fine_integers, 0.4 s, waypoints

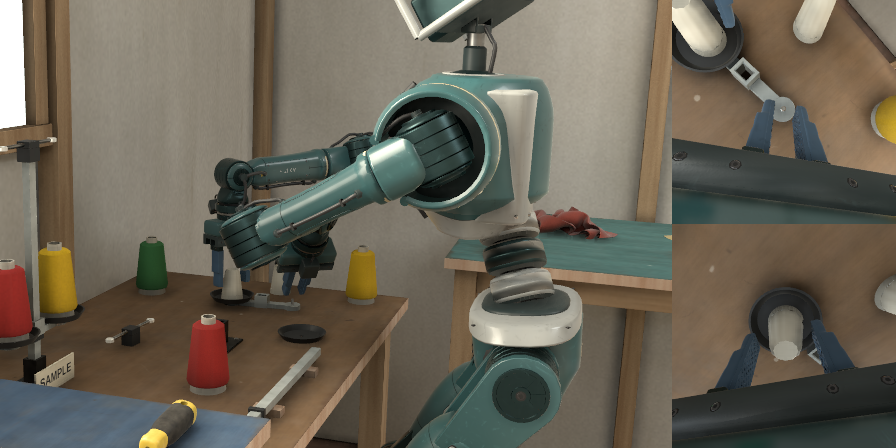R 507 -168 54, 0 2 -100, -49 -87 -1, 57. L 377 -172 47, 34 -45 -83, -80 -60 0, 22. Base. Camera -166 1551 550, 25 -95 -20, -96 -27 4
50706,-16791,5409,-30244,7875,88,5749,37709,-17165,4732,24822,-12443,7663,2157,0,0,0

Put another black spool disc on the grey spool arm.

50689,-18425,10811,-31321,137,14,5749,34071,-8625,5620,23432,-19651,3903,6157,-7,4,0
